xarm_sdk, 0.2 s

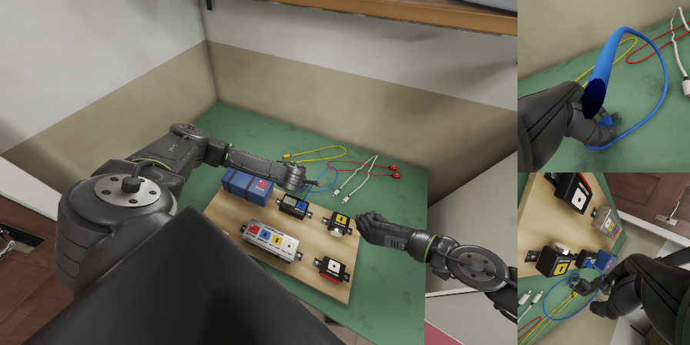R 448 -28 165, 69 58 -44, -71 67 -24, 13, tips 12 22 105, 13 57 106, 6 37 62, -8 34 55, -18 32 50. L 530 184 15, 15 -25 -96, -85 -52 0, 5, tips 13 -26 104, 13 -49 105, 5 -38 53, -8 -34 48, -18 -35 43. Base. Head 40 53. Camera 110 48 636, 46 39 -80, 65 -76 0
right.set_servo_cartesian([448.5, -28.4, 165.2, -151.5, 60.2, -108.1])
right.set_gripper_position(133)
right.move_thumb(12.2, 21.7, 104.8)
right.move_index(12.5, 57.2, 105.6)
right.move_middle(5.6, 36.6, 61.9)
right.move_ring(-8.2, 33.9, 55.4)
right.move_little(-18.2, 32.4, 50.0)
left.set_servo_cartesian([530.3, 183.6, 14.7, -180.0, -16.7, -58.6])
left.set_gripper_position(49)
left.move_thumb(12.5, -26.3, 103.8)
left.move_index(13.4, -49.2, 105.0)
left.move_middle(5.3, -37.8, 53.1)
left.move_ring(-8.1, -34.4, 47.7)
left.move_little(-18.1, -34.7, 43.3)
base.move(0.0, 0.0, 0.0)
head.move(40.3, 53.2)

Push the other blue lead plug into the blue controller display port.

right.set_servo_cartesian([448.4, -28.2, 165.2, -151.5, 60.2, -108.1])
right.set_gripper_position(220)
right.move_thumb(12.2, 16.2, 104.8)
right.move_index(12.5, 61.6, 105.6)
right.move_middle(5.6, 36.7, 61.8)
right.move_ring(-8.2, 33.9, 55.2)
right.move_little(-17.8, 32.5, 49.4)
left.set_servo_cartesian([524.5, 190.6, 51.5, -181.3, -16.9, -57.4])
left.set_gripper_position(0)
left.move_thumb(14.6, -44.2, 97.4)
left.move_index(16.3, -32.7, 98.2)
left.move_middle(5.3, -37.8, 53.0)
left.move_ring(-8.1, -34.5, 47.4)
left.move_little(-17.8, -34.8, 43.4)
base.move(-0.2, 0.0, 0.0)
